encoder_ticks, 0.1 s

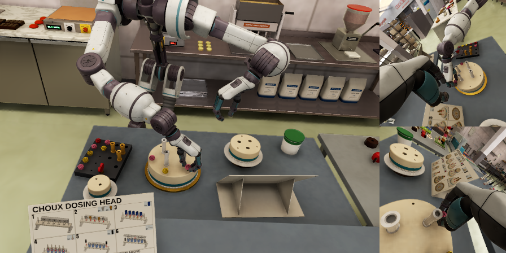R joints 87 -12 -92 64 78 -47 -17, 584 454 118, -1 0 -100, 1 100 0, 16, tips 22 39 153, 30 75 154, 6 76 154. L joints -16 72 50 111 103 -76 -38, 491 561 374, 0 0 -100, -71 71 0, 28, tips 21 -34 153, 30 -82 155, 6 -82 155. Torso joints 495. Base. Camera 1443 704 1021, -76 -23 -61, -35 93 8
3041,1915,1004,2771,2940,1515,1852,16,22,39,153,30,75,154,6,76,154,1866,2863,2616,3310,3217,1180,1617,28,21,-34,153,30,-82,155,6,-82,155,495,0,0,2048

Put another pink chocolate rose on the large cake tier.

3041,1915,1004,2770,2939,1515,1851,1,22,50,150,29,68,152,7,71,152,1866,2864,2616,3310,3217,1180,1617,28,21,-33,153,30,-82,155,6,-83,154,495,0,0,2048
